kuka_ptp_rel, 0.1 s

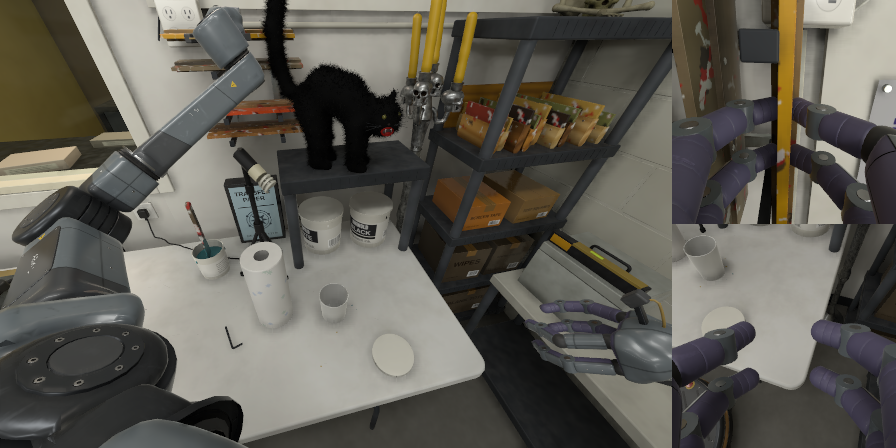R joints 48 82 -61 112 -62 45 -145, 580 -170 1034, 31 68 -66, 91 -42 0, 45, tips 22 -32 176, 22 32 176, -22 32 176, -22 -32 176. L joints 57 76 -32 91 10 -58 -121, 713 756 1495, 71 71 0, 0 0 100, 2, tips 22 11 174, 22 -11 175, -22 -11 175, -22 11 174. Torso joints 675. Head 32 38. Camera 123 46 1510, 67 42 -61, 53 -85 0

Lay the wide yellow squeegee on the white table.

R: PTP_REL {A1 -0.07, A2 0.17, A3 0.01, A4 0.08, A5 0.19, A6 -0.08, A7 -0.18}
R: GRIP(44.8)
L: PTP_REL {A1 1.90, A2 -1.16, A3 -0.03, A4 -0.63, A5 0.26, A6 -0.70, A7 -1.96}
L: GRIP(0.0)
